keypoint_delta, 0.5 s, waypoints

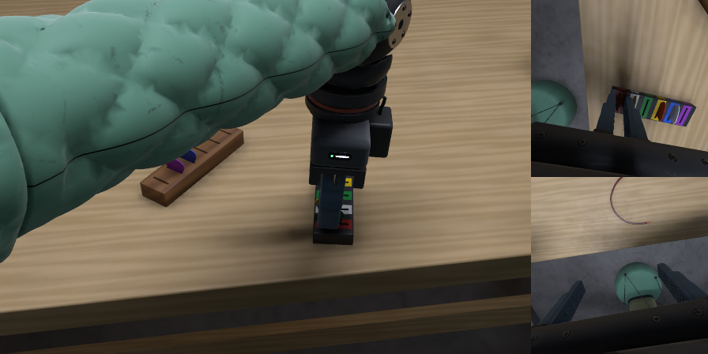R 374 246 469, 0 100 0, 98 0 19, 110. L 49 428 481, -6 100 0, 9 0 100, 13. Camera 463, -2 63 78, 100 3 0

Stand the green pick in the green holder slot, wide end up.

R500500500500499500500500500 L500500500499500487501500513
